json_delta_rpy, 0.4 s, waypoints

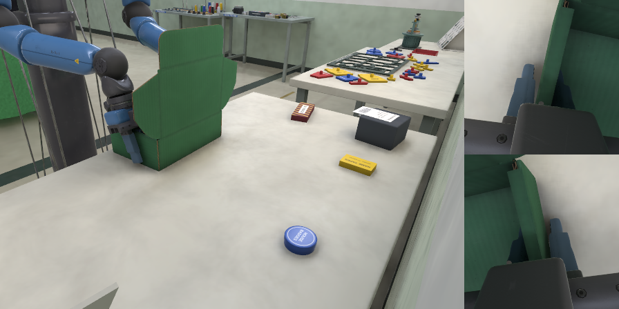R 445 -118 22, 34 0 -94, 1 -100 0, 21. L 431 135 24, 34 11 -93, 7 -99 -9, 18. Base. Camera 1028 -570 408, -50 73 -47, 81 59 4

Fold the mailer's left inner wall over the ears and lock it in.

{"right": {"position": {"x": 0.2, "y": -1.3, "z": -7.7}, "rotation": {"roll": 0.1, "pitch": -0.7, "yaw": -0.4}, "grip": 0.32}, "left": {"position": {"x": 1.6, "y": 1.0, "z": -13.4}, "rotation": {"roll": 1.1, "pitch": 0.3, "yaw": 1.2}, "grip": 0.16}, "base": {"forward": 0.1, "left": -0.1, "turn_left": 0.0}}
